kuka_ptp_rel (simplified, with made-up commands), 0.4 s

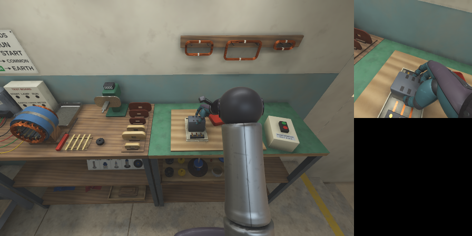R joints -6 48 -15 80 -113 -38 134, 690 80 92, -10 44 -89, 99 7 -8, 34, tips 16 13 124, 15 78 125, 6 45 63, -10 42 56, -22 41 51. Torso joints 660. Camera 25 158 730, 72 4 -69, 6 -100 0

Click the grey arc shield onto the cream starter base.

PTP_REL {A1 0.41, A2 -0.79, A3 0.63, A4 1.64, A5 1.06, A6 0.83, A7 -1.92}
GRIP(18.4)
